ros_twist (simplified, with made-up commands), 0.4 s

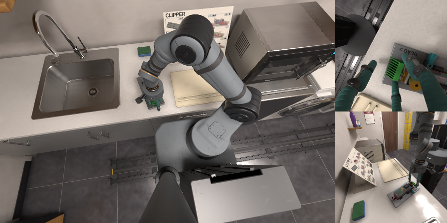R 336 179 39, 0 -1 -100, 28 96 -1, 65. Base. Camera -5 160 767, 36 -5 -93, -15 -99 0

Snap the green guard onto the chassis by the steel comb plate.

twist: {linear: {x: -0.008, y: -0.005, z: 0.146}, angular: {x: 0.00, y: 0.00, z: 0.00}}
gripper: {position: 0.090}
cmd_vel: {linear: {x: 0.000, y: 0.000}, angular: {z: 0.000}}
